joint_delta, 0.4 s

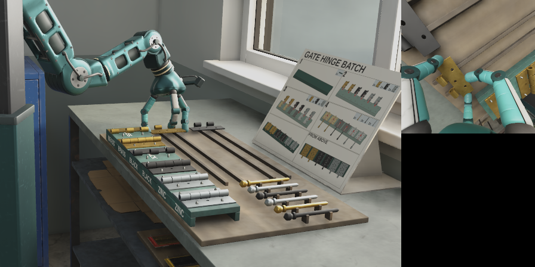R joints 40 25 86 -11 -80 167, 398 -351 38, -31 -14 -94, -80 58 17, 69, tips 0 -62 152, 2 1 139, -55 32 152. Torso joints 725. Base. Camera -1248 -491 476, 96 3 -26, 5 -100 5

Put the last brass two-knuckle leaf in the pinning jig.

R500506543503457487485t500543492i500500501m552470484 B500500500
